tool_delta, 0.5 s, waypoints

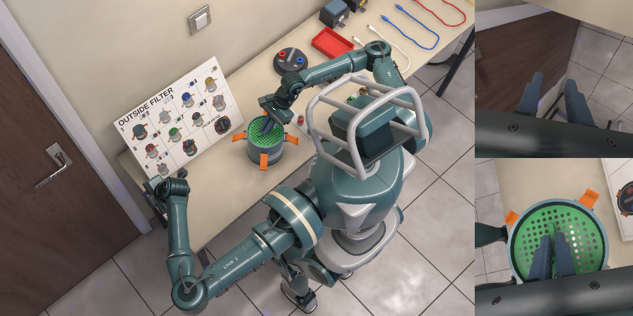R 24 1500 834, -43 83 -34, -62 0 79, 6. L -344 1438 563, -53 83 18, 50 48 -72, 30. Base. Camera 1655, -4 90 44, 100 5 0

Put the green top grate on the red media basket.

R495500507500500500494 B500500500
